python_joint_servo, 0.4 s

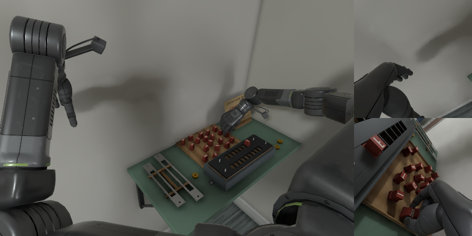R joints 62 44 -78 39 127 -63 -116, 555 -384 31, 26 -2 -97, 7 100 0, 8, tips 15 30 124, 15 63 126, 7 44 74, -10 40 66, -21 39 60. L joints 75 40 -34 91 51 -103 27, 556 287 414, 0 0 -100, -100 0 0, 96, tips 15 12 123, 21 -106 124, 4 -106 125, -13 -107 122, -28 -104 102. Torso joints 352. Base. Camera 18 349 704, 66 -51 -56, -61 -79 0
right.servo_j([1.078, 0.768, -1.367, 0.680, 2.214, -1.100, -2.016])
right.gripper.move(0.008)
right.move_thumb(0.015, 0.030, 0.124)
right.move_index(0.015, 0.063, 0.126)
right.move_middle(0.007, 0.044, 0.074)
right.move_ring(-0.010, 0.040, 0.066)
right.move_little(-0.021, 0.039, 0.060)
left.servo_j([1.305, 0.689, -0.586, 1.590, 0.893, -1.806, 0.469])
left.gripper.move(0.096)
left.move_thumb(0.015, 0.012, 0.123)
left.move_index(0.021, -0.106, 0.124)
left.move_middle(0.004, -0.106, 0.125)
left.move_ring(-0.013, -0.107, 0.122)
left.move_little(-0.028, -0.104, 0.102)
torso.move(0.352)
base.move(0.000, 0.000, 0.000)

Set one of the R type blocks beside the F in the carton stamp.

right.servo_j([1.084, 0.781, -1.368, 0.706, 2.208, -1.098, -1.998])
right.gripper.move(0.000)
right.move_thumb(0.016, 0.042, 0.121)
right.move_index(0.017, 0.050, 0.121)
right.move_middle(0.007, 0.044, 0.071)
right.move_ring(-0.010, 0.041, 0.063)
right.move_little(-0.021, 0.039, 0.057)
